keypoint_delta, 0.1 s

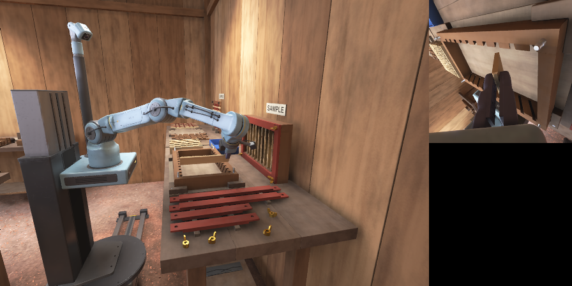R 56 252 834, -8 77 64, 17 64 -75, 6. Base. Camera 391, 0 23 97, 100 0 0

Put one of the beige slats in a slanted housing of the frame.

R500501498501502495499495504 B501463500
